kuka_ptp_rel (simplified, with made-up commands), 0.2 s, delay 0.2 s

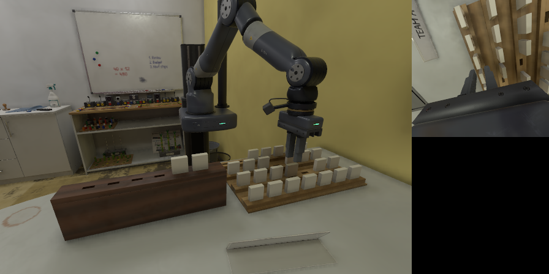R joints -19 58 63 0 59 -76, 595 181 133, -1 0 -100, -100 -8 1, 21. Torso joints 534. Base. Camera 1018 -149 359, -93 17 -32, 19 98 -3

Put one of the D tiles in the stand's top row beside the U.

PTP_REL {A1 -3.63, A2 3.86, A3 -5.74, A4 0.01, A5 1.86, A6 3.64}
